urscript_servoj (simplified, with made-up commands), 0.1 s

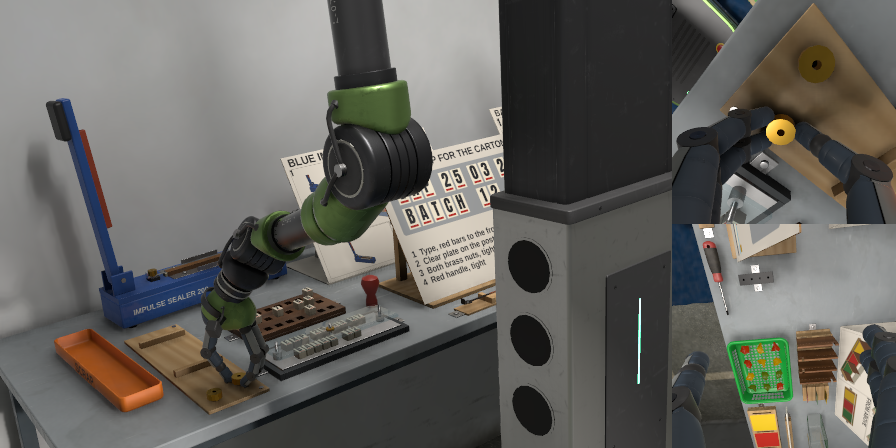R joints 42 64 21 -28 -115 -47, 529 -682 361, 0 0 -100, 100 0 0, 126, tips 0 -75 146, 12 74 147, -12 74 147. L joints 2 -14 81 -37 -40 -119, 384 271 17, 0 0 -100, 78 63 0, 16, tips 0 17 145, 12 -17 147, -12 -17 147. Torso joints 841. Base. Camera -720 778 605, 80 -53 -28, -57 -82 -9
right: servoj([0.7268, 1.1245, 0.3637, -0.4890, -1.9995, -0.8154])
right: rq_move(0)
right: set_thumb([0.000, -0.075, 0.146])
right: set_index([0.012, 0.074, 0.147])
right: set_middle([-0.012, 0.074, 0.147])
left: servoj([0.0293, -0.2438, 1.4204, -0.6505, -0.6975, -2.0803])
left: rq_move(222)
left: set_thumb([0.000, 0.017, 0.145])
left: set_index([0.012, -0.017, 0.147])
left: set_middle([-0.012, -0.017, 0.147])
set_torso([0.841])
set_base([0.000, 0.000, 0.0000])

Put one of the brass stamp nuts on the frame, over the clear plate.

right: servoj([0.7272, 1.1233, 0.3662, -0.4892, -2.0004, -0.8165])
left: servoj([0.0154, -0.2643, 1.4947, -0.6381, -0.7688, -2.0745])
left: rq_move(252)
left: set_thumb([0.000, 0.009, 0.143])
left: set_index([0.012, -0.010, 0.145])
left: set_middle([-0.012, -0.012, 0.145])
set_base([0.000, 0.000, 0.0002])
